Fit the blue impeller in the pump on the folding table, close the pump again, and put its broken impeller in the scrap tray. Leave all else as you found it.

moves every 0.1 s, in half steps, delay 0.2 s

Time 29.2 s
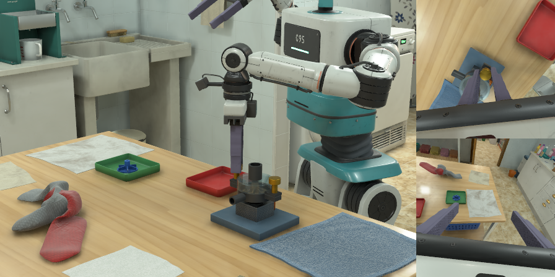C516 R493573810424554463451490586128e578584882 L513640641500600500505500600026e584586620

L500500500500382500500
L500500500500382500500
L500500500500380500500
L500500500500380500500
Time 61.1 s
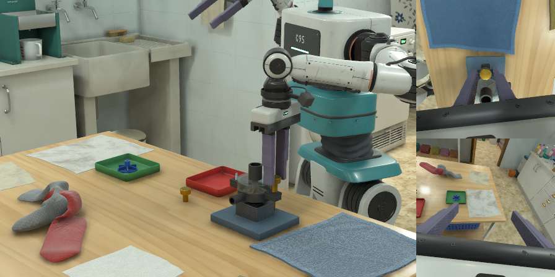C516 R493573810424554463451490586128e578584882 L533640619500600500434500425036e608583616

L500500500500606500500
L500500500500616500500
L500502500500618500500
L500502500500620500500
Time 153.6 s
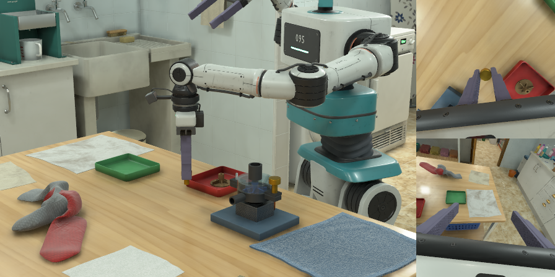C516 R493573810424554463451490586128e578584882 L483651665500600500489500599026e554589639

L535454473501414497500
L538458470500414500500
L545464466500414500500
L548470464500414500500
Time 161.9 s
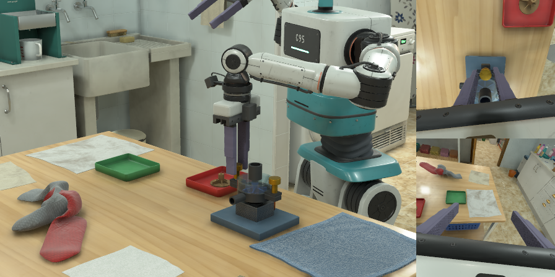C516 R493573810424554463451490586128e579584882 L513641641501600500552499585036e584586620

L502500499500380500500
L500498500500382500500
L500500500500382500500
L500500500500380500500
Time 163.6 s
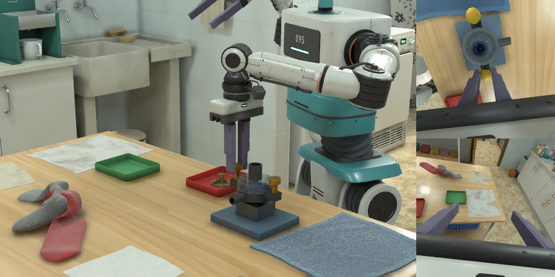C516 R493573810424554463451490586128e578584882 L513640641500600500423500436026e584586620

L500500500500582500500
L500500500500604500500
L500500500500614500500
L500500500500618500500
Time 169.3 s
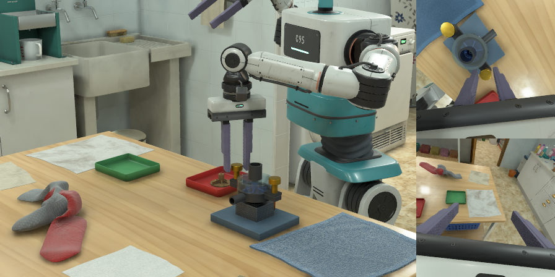C516 R493573810424554463451490586128e578584882 L513640641500600500405501468036e584586620

hold
hold
L500500500
hold
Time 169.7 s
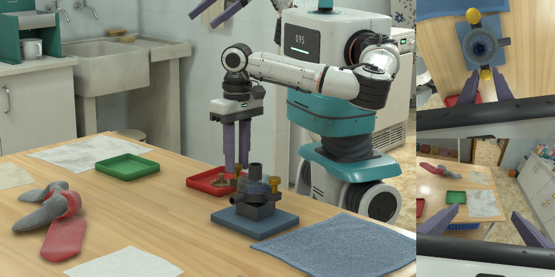C516 R493573810424554463451490586128e578584882 L513640641500600500423500436027e584587620

L500500500500514500492
L500500500500548500500
L500500500500582500500
L500500500500604500500
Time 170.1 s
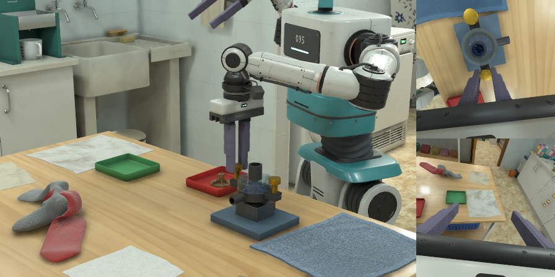C516 R493573810424554463451490586128e578584882 L513640641500600500418500443026e584587620

L500500500500614500500
L500500500502618499500
L500500500502620499500e502492499
L500500500500620500500
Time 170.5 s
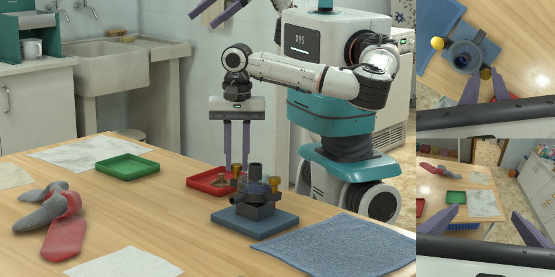C516 R493573810424554463451490586128e578584882 L513640641500600500402500518026e584587620

L500500500500618500500
L500500500500618500500
L500500500500620500500
L500500500500620500500
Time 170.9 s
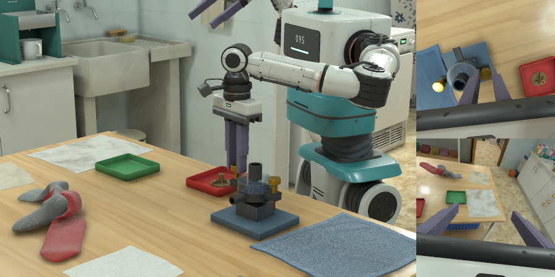C516 R493573810424554463451490586128e578584882 L513640641500600500452500588026e584586620

L500500500500620500500
L500500500500620500500
L502500499500618500500
L502500499500618500500
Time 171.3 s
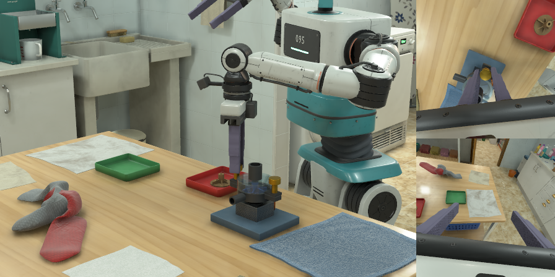C516 R493573810424554463451490586128e578584882 L513640641500600500549500587026e584586620

L502500499500620500500e502492499
L500500500500620500500
L500500500500618500500
L500500500500618500500
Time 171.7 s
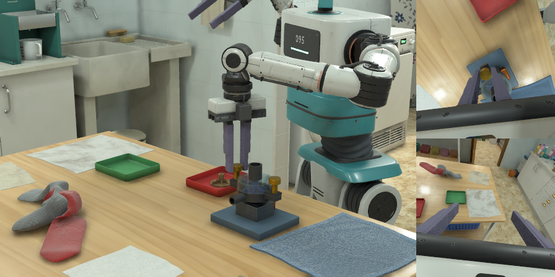C516 R493573810424554463451490586128e578584882 L513640641500600500596500527026e585586620

L500500500499620498500
L500502500499620498500
L500502500500614500500
L500502500499602498500
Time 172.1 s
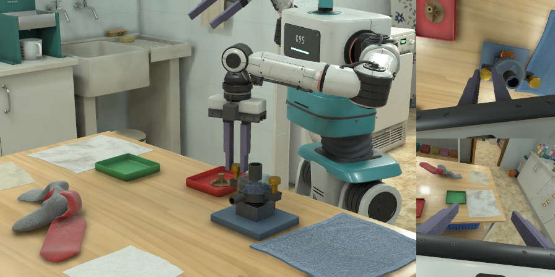C516 R493573810424554463451490586128e578584882 L513640641500600500575500434026e585585620

L500502500499580498500
L500502500500542500500
hold
L500500500500502500500
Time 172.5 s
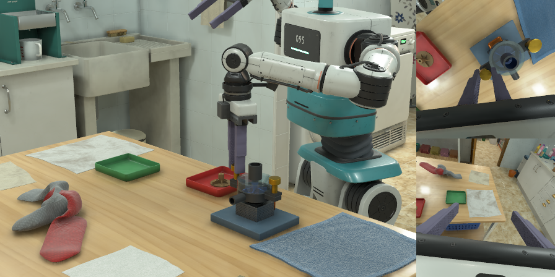C516 R493573810424554463451490586128e578584882 L513640641500600500528500404026e585586620

hold
hold
L500500500500500500510
hold
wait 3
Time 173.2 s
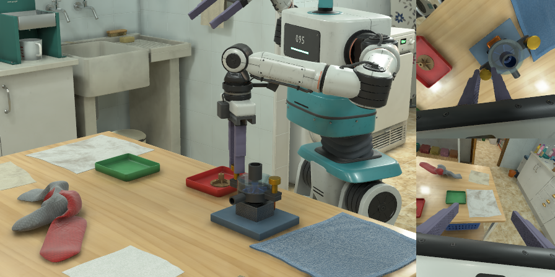C516 R493573810424554463451490586128e578584882 L513640641500600500526500403026e585586620

hold
L500500500500486500500
L500500500500452500500e500496500
L500500500500418500500
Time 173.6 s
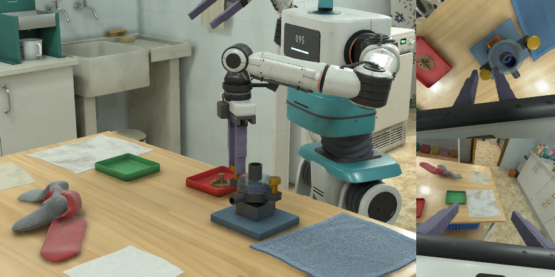C516 R493573810424554463451490586128e578584882 L513640641500600500530500405036e585586620

L500500500500396500500
L500500500500386500500
L500500500500382500500
L500500500500380500500e502496499
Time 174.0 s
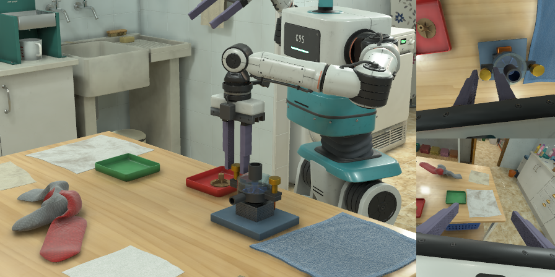C516 R493573810424554463451490586128e578584882 L513640641500600500579500439036e585585620

L500500500500380500500
L500500500500380500500
L500500500500382500500
L500500500500382500500
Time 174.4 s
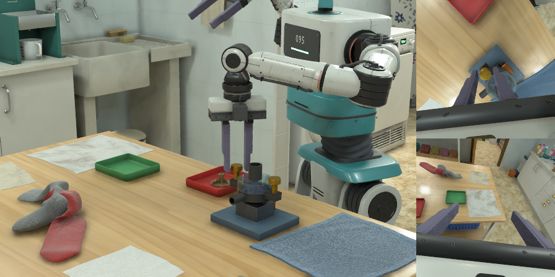C516 R493573810424554463451490586128e578584882 L513640641500600500597500524036e585585620

L500500500500382500500
L500500500500380500500
L500500500500380500500e502494499
L500500500500382500500
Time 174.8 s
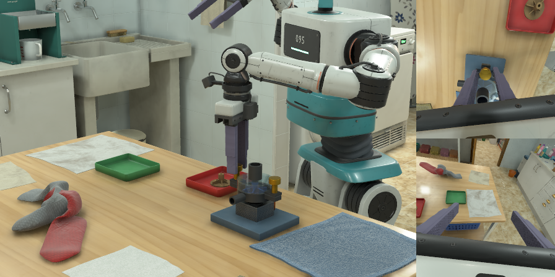C516 R493573810424554463451490586128e578584882 L513640641500600500532500595036e584586620

L500498500498382501500
L500500500498380501500
L500500500500380500500
L500500500500382500500
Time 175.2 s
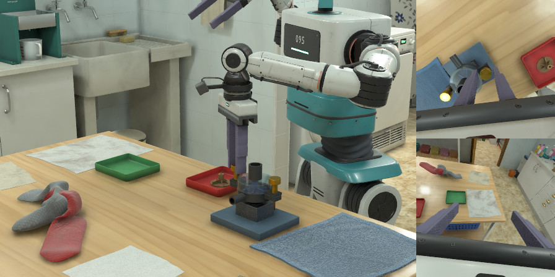C516 R493573810424554463451490586128e578584882 L513640641500600500456500590036e584585620

L500500500500382500500
L500500500500380500500
L500500500500380500500
L500500500499386498500
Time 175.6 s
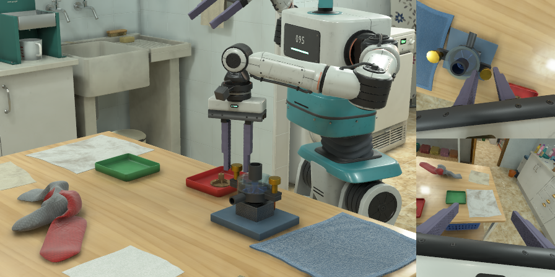C516 R493573810424554463451490586128e578584882 L513640641500600500402500522036e584586620

L500500500500398500500e500496500
L500500500500420500484
L500500500500458500500
hold
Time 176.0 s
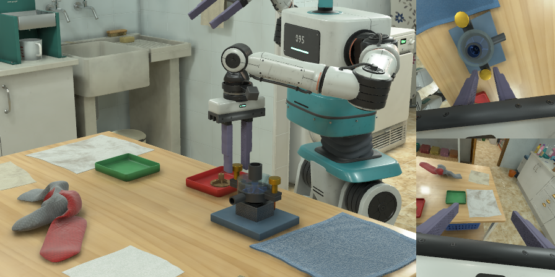C516 R493573810424554463451490586128e578584882 L513640641500600500417500445036e584587620

hold
hold
hold
L500498500500514500500
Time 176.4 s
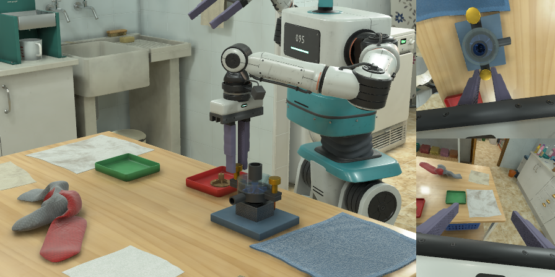C516 R493573810424554463451490586128e578584882 L513640641500600500423500436027e584586620

L500500500500548500492
L500500500500582500500
L500500500500604500500
L500500500500614500500
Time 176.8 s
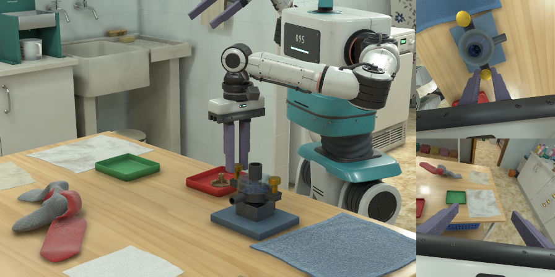C516 R493573810424554463451490586128e578584882 L513640641500600500410500456026e584586620

L500500500500618500500
L500500500502620499500
L500500500502620499500
L500500500500618500500e502494499
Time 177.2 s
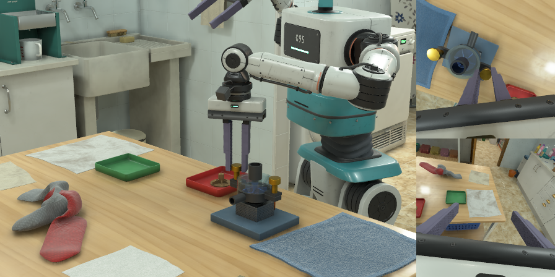C516 R493573810424554463451490586128e578584882 L513640641500600500408500539026e584587620

L500500500500618500500
L500500500500620500500
L500500500500620500500
L500500500500620500500
